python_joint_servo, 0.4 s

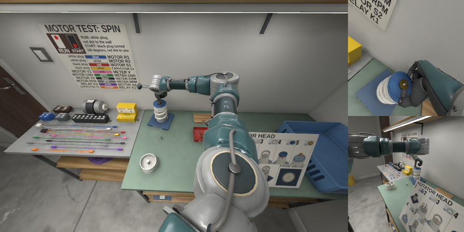R joints 86 75 -99 85 52 -66 79, 549 -539 191, 1 -1 -100, 55 -83 1, 25, tips 16 18 107, 16 73 108, 7 44 74, -10 40 65, -21 39 59. Torso joints 769. Base. Head -55 45. Camera 100 -73 693, 40 -58 -71, -82 -57 0
arm.servo_j([1.503, 1.316, -1.728, 1.490, 0.908, -1.144, 1.382])
arm.gripper.move(0.025)
arm.move_thumb(0.016, 0.018, 0.107)
arm.move_index(0.016, 0.073, 0.108)
arm.move_middle(0.007, 0.044, 0.074)
arm.move_ring(-0.010, 0.040, 0.065)
arm.move_little(-0.021, 0.039, 0.059)
torso.move(0.769)
base.move(0.000, 0.000, 0.000)
head.move(-0.960, 0.787)

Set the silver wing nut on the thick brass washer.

arm.servo_j([1.566, 1.375, -1.666, 1.676, 0.903, -1.360, 1.464])
arm.gripper.move(0.019)
arm.move_thumb(0.017, 0.023, 0.107)
arm.move_index(0.017, 0.068, 0.108)
arm.move_ring(-0.010, 0.041, 0.067)
